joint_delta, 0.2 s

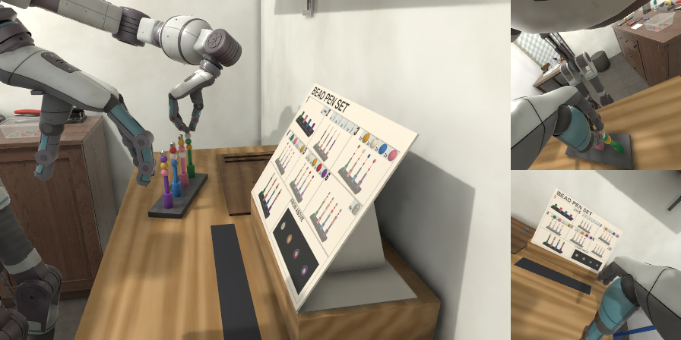R joints 67 85 -75 136 -135 61 -118, 489 -349 288, 0 0 -100, 100 0 0, 119, tips 21 -14 152, 30 130 154, 6 130 155. L joints 64 54 -71 99 104 -99 -113, 502 278 183, 1 -1 -100, 92 39 0, 0, tips 22 -46 153, 34 -68 154, 9 -65 154. Torso joints 565. Base. Camera 720 -845 482, -1 93 -37, 100 1 -1

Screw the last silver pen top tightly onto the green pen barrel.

R498499498498499498500500t500500500i500500500 L558467416503457429342499t502490497i498506498m500503499 T501 B500500500
